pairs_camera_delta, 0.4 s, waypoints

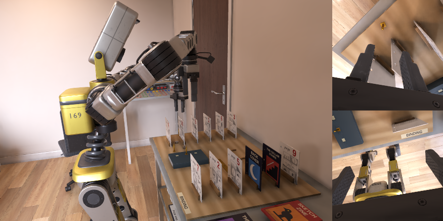R 91 -60 944, 5 96 27, 18 26 -95, 110. L 85 -4 1529, 6 96 27, 74 14 -66, 40. Base. Camera 604, -5 -96 -27

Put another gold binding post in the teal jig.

R: position x=+0 y=+0 z=+0 | L: position x=-5 y=+100 z=+38 rotation rx=-0.1 ry=-1.3 rz=-0.3 | base forward=+0 left=+0 turn_left=+0.0
